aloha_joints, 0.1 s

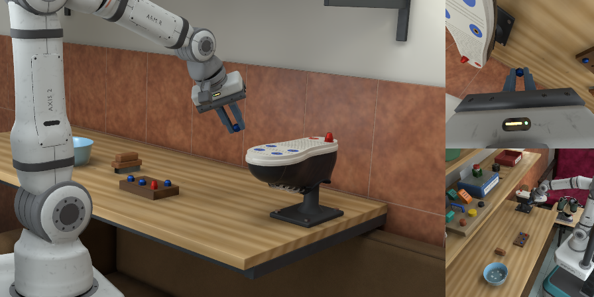R joints -10 -10 122 1 32 -43, 507 81 203, 57 11 -82, -67 63 -39, 16. Torso joints 321. Base. Camera -330 -1206 478, 52 83 -21, 85 -52 4
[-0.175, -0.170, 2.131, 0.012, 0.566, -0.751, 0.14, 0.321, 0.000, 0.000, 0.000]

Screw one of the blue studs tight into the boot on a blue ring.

[-0.098, -0.136, 2.054, 0.005, 0.680, -0.953, 0.00, 0.321, 0.000, 0.000, -0.001]
